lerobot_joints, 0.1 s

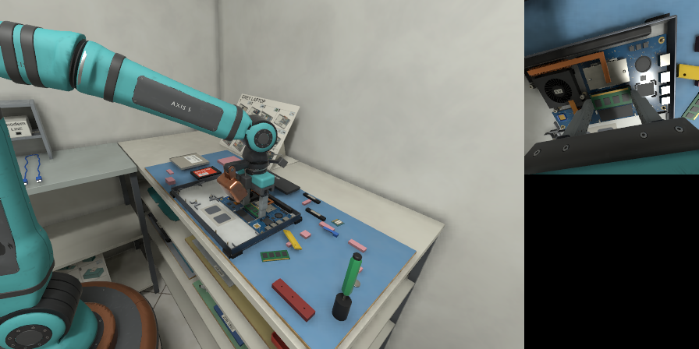R joints 8 -1 114 0 67 161, 611 -76 38, 0 0 -100, 19 -98 0, 67. Camera 328 -593 431, 46 78 -43, 87 -49 5
{"j1.pos": 8.0, "j2.pos": -1.4, "j3.pos": 114.3, "j4.pos": 0.3, "j5.pos": 67.0, "j6.pos": 161.0, "grip.pos": 61}

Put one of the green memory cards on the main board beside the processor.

{"j1.pos": 7.7, "j2.pos": -1.5, "j3.pos": 114.4, "j4.pos": -0.2, "j5.pos": 66.9, "j6.pos": 161.5, "grip.pos": 74}
